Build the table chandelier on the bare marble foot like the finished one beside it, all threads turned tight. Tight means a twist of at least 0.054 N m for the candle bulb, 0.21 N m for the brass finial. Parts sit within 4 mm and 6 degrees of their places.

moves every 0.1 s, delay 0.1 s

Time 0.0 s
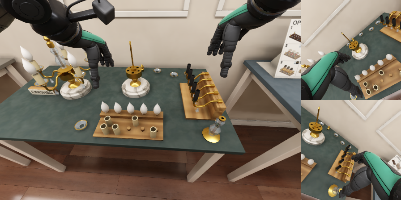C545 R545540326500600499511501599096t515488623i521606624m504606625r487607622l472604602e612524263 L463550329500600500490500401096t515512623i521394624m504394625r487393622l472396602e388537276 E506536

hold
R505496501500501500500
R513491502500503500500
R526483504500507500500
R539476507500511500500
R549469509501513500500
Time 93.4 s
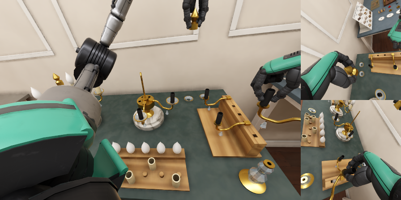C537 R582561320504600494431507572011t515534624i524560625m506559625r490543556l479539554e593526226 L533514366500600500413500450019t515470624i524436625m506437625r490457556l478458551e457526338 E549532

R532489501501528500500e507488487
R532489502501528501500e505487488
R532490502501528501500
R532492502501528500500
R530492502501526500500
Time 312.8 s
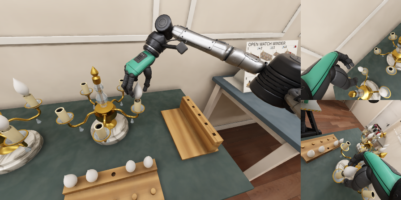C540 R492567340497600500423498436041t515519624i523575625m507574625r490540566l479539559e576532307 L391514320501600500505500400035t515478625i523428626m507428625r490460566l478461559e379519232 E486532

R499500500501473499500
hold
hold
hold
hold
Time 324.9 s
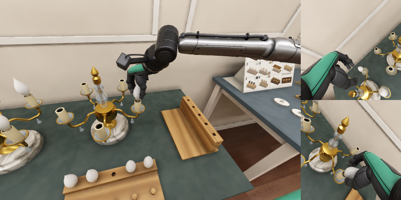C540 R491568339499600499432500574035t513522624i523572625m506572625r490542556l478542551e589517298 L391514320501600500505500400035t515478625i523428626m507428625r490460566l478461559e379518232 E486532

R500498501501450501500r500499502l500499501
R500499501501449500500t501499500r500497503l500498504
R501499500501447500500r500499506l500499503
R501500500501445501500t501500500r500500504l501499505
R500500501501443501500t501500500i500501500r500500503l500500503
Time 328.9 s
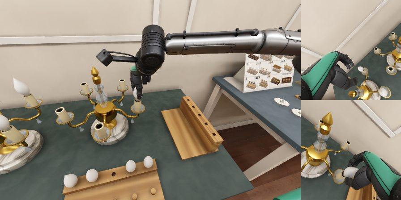C540 R491568340498600500474500597031t513523624i524570625m506570625r490541557l478541552e583512300 L391514320501600500505500400035t515478625i523428626m507428625r490460566l478461559e379518232 E486532

R502500500501449501500t500496500m500504500
R501499500501450501500
R501499501502451500500i500501500m500502500r500500503l501500502
R500498501502450500500t501499500i500502500r500499504l501499505e494529509
R500499501501446500500
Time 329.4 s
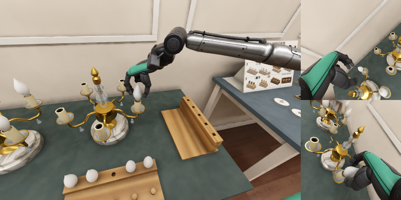C540 R491568340499600501405499533039t514520624i524573625m506574625r490541559l478540553e592522298 L391514320501600500505500400035t515478625i523428626m507428625r490460566l478461559e379518232 E486532

R501500500500443500500r500500505l500500503
R500499500501441501500r500500504l500500502
R500500500501441500500r500501503l500500502
R499500500502441500500r500500502e445499516
R499499500502450500500l500500501
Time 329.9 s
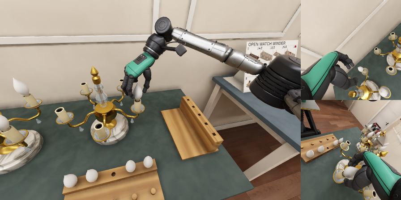C540 R491568340498600500416498446040t515519624i524574625m506574625r490540565l478540558e576532306 L391514320501600500505500400035t515478625i523428626m507428625r490460566l478461559e379518232 E486532

R500499500501471499500
hold
Rl501499501
R501499500
hold
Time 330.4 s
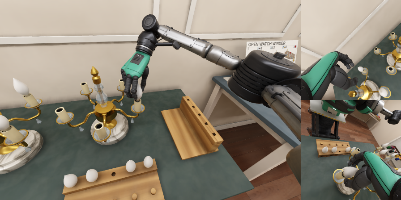C540 R491568340498600500449499414040t515519624i524574625m506574625r490540566l478539559e563531309 L391514320501600500505500400035t515478625i523428626m507428625r490460566l478461559e379518232 E486532

Rt500502500i500499500m500498500
R499499500500501500500t500505500i500496500m500495500
R500499500500502501500
R500499500500503501500t500504500i500496500m500495500
R500500500500505500500t500503500i500496500
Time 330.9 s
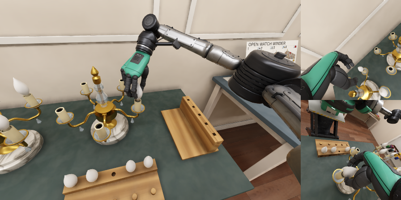C540 R491568340497600500447499415032t515523624i524571625m506570625r490540566l479539560e563531309 L391514320501600500505500400035t515478625i523428626m507428625r490460566l478461559e379518232 E486532

R500500499499521500500t501504499i500499500m500498499l500500499e522498496
R500500499499541500500t501509498i499498500m500496499r500500497l500500498
R501500499499554500500t502514497i499496499m500495498l501500497
R501500499498557501500t501513497i499495499r500500497e551494482
R500500499498556501500t501514497i499493499m500493498r500500497l501500497
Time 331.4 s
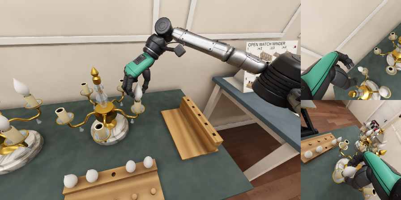C540 R491568340498600500409499459028t515526624i523569625m506568625r490540563l479539557e577531306 L391514320501600500505500400035t515478625i523428626m507428625r490460566l478461559e379518232 E486532

R500500499498554501500r500500497
R499500499499553501500r500500497l500500498
R499500499499552500500r500500497l500500498
R499500499499551500500t502512497i500495498m500495498l500500498e504479494
R499501500499550500500t502511498i500496499r500501498l500501498
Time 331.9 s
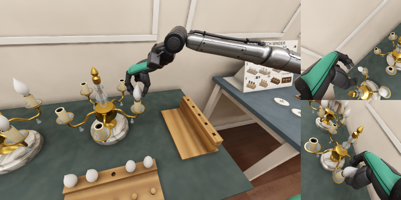C540 R491568340498600499413499550028t514525624i523568625m507568625r491540559l479539554e592524299 L391514320501600500505500400035t515478625i523428626m507428625r490460566l478461559e379518232 E486532

R499501500499551500500t502510498
R498501500499553500500t502512497i499495499r499501499l500501499e472482510
R498501501499552500500t503513497r499501499l500501499
R498500501500535499500
R499500501501515499500m499494499r500501499l500501499
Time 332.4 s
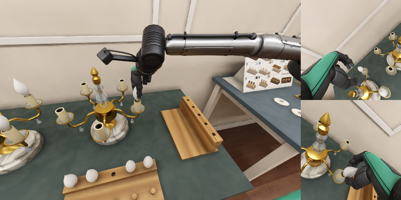C540 R491568340497600499476500597028t513525624i524568625m507568625r490541557l479540552e583515301 L391514320501600500505500400035t515478625i523428626m507428625r490460566l478461559e379518232 E486532

R499501500r500502499
hold
R499501500
Rt503510498i500496499m500496498
R499501500499499499500t501503500i500499500m500499500
R499502500499494499500t500499500i500501500m500501500
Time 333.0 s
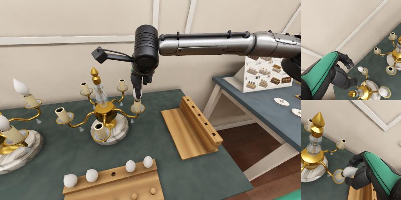C540 R491568340497600500489499599028t514525624i524568625m506568625r490543556l478541551e580514302 L391514320501600500505500400035t515478625i523428626m507428625r490460566l478461559e379518232 E486532

R499502500500475499500t500499500i500501500m500501500e518505494
R499502499501455500500t500499500i500502500m500502500
R501500500502447500500t500498500i500503500m500502500
R502499500502448501500t500496500i500505500m500505500r500499501l500499501
R501498501501449501500t501496500i500503500r500500503l501498503
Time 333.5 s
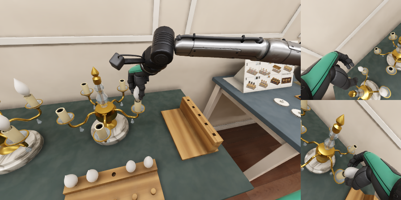C540 R491569340499600499442500581033t514522624i524571625m506571626r490543556l478541551e589519299 L391514320501600500505500400035t515478625i523428626m507428625r490460566l478461559e379518232 E486532

R500499501501450501500i500502500m501503500r500499504l501498505
R500499501501449501500t501499500r500497505l500499503
R500499500501446500500r500498506l500500502
R500499500502443501500l500500502
R500500500502442501500r500501503
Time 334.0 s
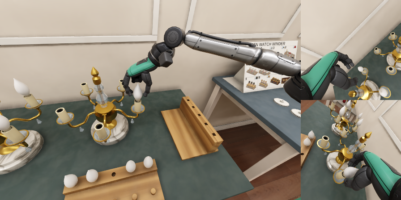C540 R491569340499600499400499505041t515519624i524574625m506575626r490540563l478539555e589528301 L391514320501600500505500400035t515478625i523428626m507428625r490460566l478461559e379518232 E486532

R500500501501442500500l500500502
R499500500501441500500r500500501e444500516
R499499500501450500500l501500502
R500499500501471500500
R501499500501490499500
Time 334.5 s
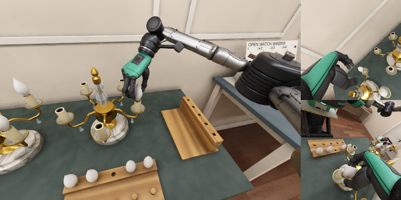C540 R491568340497600499441497419041t515519624i524574625m507575626r490540566l478539558e566532309 L391514320501600500505500400035t515478625i523428626m507428625r490460566l478461559e379518232 E486532

hold
hold
hold
R500499500500501500500t500502500i500499500m500498500
R501499500501503500500t500505500i500495500m500494500
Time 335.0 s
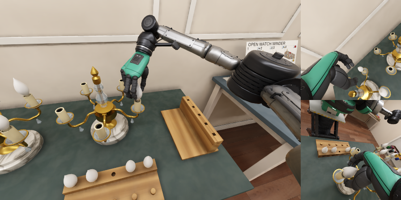C540 R491568340498600499449498414041t515519624i524574625m507575626r490540566l479539559e563531309 L391514320501600500505500400035t515478625i523428626m507428625r490460566l478461559e379518232 E486532

R501499500501503500500
R501499500500507500500t500505500i500495500m500495500e507496499
R500499499499524500500t500501500i500499500m500499499
R501500500499544500500t501506499i500498500m500497499r500500499l500500499
R501500499499555500500t502511497i499496499m500495498r500500497l500500497e553498485
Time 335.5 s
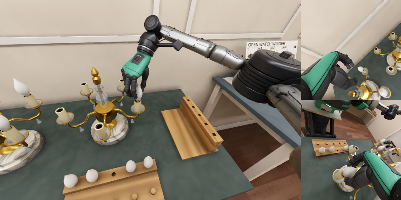C540 R491568340498600500436499423031t514523625i524569625m507569626r490540566l479539559e568531309 L391514320501600500505500400035t515478625i523428626m507428625r490460566l478461559e379518232 E486532

R501500499499558501500t502513497i499494499m500494498
R500500499499556501500i499494498r500500497l501500497
R500500499499554501500t501512497i499492498m499492498r500500497e532484482
R500500499499552501500r500500497l501501498
R500500499499550501500t501513497r500500497l500500498
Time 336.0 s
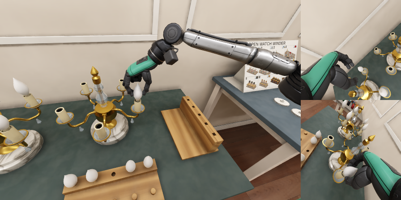C540 R491568340499600500400499510028t515526624i524569625m506568625r490540562l479539555e589527300 L391514320501600500505500400035t515478625i523428626m507428625r490460566l478461559e379518232 E486532

R499500499499549501500
R499500500499549501500i499493499r500501497l500501498
R499500500499551500500e481482506
R499501500499554500500
R499501501499552499500m500494498r499501499l500501499e463481512
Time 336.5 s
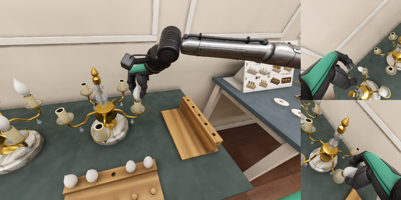C540 R491568340497600499444499583028t514526624i523568625m506568625r491541558l479540552e589519299 L391514320501600500505500400035t515478625i523428626m507428625r490460566l478461559e379518232 E486532

R499500501500533499500
R499500501501513499500t502511497i500495498r500501499
Rt502511498r500501499
Ri500496499m500495499
Rt502508498m500496499
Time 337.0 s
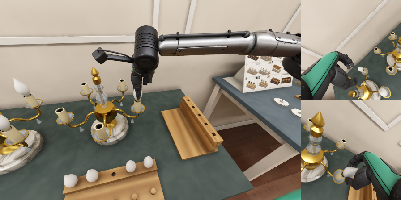C540 R491568340497600500490499599028t514525624i524568625m506568625r490542557l479541551e580514302 L391514320501600500505500400035t515478625i523428626m507428625r490460566l478461559e379518232 E486532

R500500499500499500500t500502500i500499500m500499500
R500501499499493500500t500499500i500501500m500501500
R500501499500473500500t500499500
R500501499501454500500t500498500i500502500m500502500
R502499500502447500500t500498500i500503500m500502500e531516489
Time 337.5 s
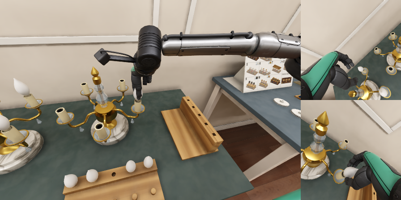C540 R491569340498600499474500597031t514523624i524569625m506570626r490542556l479541551e584515301 L391514320501600500505500400035t515478625i523428626m507428625r490460566l478461559e379518232 E486532

R502499500501447501500t500496500i500504500m500504500
R500498500501449501500t500497500
R500499501501451501500t501498500r500499502l500498502
R500499501502450501500i500501500r500498506l500498505
R501499501502446501500r500500505l501498505
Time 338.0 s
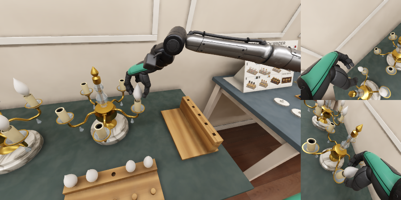C540 R491568340499600499408499539039t514520624i524573625m506574626r490542557l478541552e592524299 L391514320501600500505500400035t515478625i523428626m507428625r490460566l478461559e379518232 E486532

R500499500502442501500r500500503l500500502
R500500500501441500500r500500502l500500502
R500500500501441500500r500500502
R500500500502441500500r500500502l501499502e444500516
R499499499501452500500r500500502l501500502
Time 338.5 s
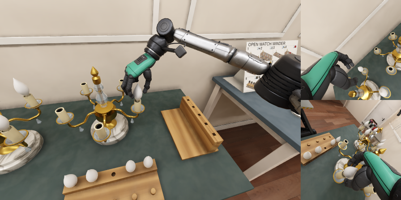C540 R492568340498600500417498444040t514519624i524574625m506574626r490541563l478539557e576532307 L391514320501600500505500400035t515478625i523428626m507428625r490460566l478461559e379518232 E486532

R499498499501474499500i500501500r500500502
R501500500l500500501
R502500501501499499500l500500501
R501500500r500499501
Rt501505500i500495500m501494499
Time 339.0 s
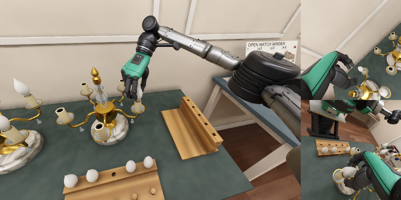C540 R491568340497600499449498414040t514519624i524575625m506574626r490541565l479539559e563531310 L391514320501600500505500400035t515478625i523428626m507428625r490460566l478461559e379518232 E486532

R501500500500502500500
R502499501500503500500i500495500m500495500e505496499
R502499500500503500500t500499500i499500500m499500500
R501500500500513500500t500503499i499499499m500498499r500500499l500500499
R500500500500533500500t500505499m500497499r500500497l501500497
